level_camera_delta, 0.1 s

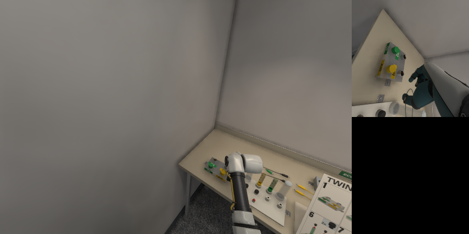R 335 606 497, 43 88 19, -41 0 91, 21, tips 15 22 124, 15 72 125, 6 44 74, -10 40 66, -22 40 59. Base. Camera 719, 0 49 87, 100 0 0

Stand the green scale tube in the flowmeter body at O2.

R530484461500514499501t500500500i500501500m500500499r500500500l501499501 B500500500
